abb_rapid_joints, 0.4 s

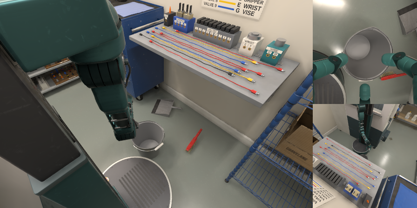R joints -58 2 80 32 -74 68, 246 325 537, 29 18 -94, 89 -41 20, 60, tips 0 -39 152, 33 19 152, -33 19 152. Torso joints 544. Base. Camera -52 -350 1391, 46 52 -72, 73 -68 -3
MoveAbsJ [-57.5,1.8,80.3,32.0,-74.4,67.9], vmax, fine, tool0;
g_MoveTo 60.3;
Set_thumb [0.0,-38.6,152.4];
Set_index [33.3,19.2,152.2];
Set_middle [-33.2,19.2,152.2];
Set_torso [543.7];
Set_base [0.0,0.0,0.0];

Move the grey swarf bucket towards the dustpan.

MoveAbsJ [-57.6,1.7,80.9,31.9,-74.7,68.2], vmax, fine, tool0;
g_MoveTo 60.7;
Set_thumb [0.0,-37.9,151.7];
Set_index [33.6,19.7,152.1];
Set_middle [-33.5,19.6,152.1];
Set_torso [508.2];
